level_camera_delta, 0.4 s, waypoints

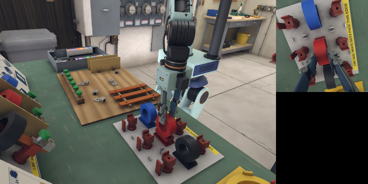R 122 383 527, 0 100 0, 85 0 52, 30. Base. Camera 491, 3 48 87, 100 -5 0

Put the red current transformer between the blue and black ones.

R501511501500502500470 B500500500
